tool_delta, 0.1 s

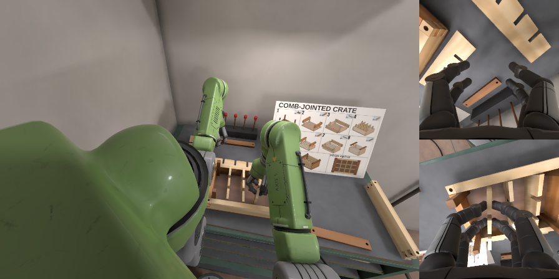R 176 540 310, -1 100 0, -93 -1 36, 2, tips 18 -8 146, 18 10 146, -18 9 146, -18 -9 146. L 21 551 576, 0 100 0, -57 0 82, 69, tips 18 42 146, 18 -43 146, -18 -42 147, -18 42 147. Base. Head 56 44. Camera 651, 0 70 72, 100 0 0

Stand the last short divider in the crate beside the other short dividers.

R499497515500500487498t500516492i500480490m500476487r500523488 L500500500500500500499t500500501i500500500m500500500r500501500 B500500500
